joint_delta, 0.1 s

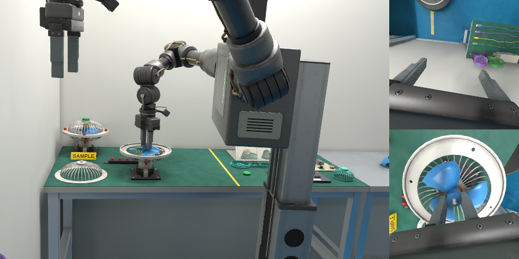R joints 101 65 -122 129 -70 -10 111, 365 -401 928, 0 0 -100, -64 77 0, 30. L joints -30 147 40 89 -84 46 126, 497 392 1293, 0 0 -100, 0 100 0, 110. Torso joints 793. Base. Camera 300 1204 1368, -8 -97 -22, -100 6 7

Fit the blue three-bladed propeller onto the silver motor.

R499500500499501499499515 B500500500
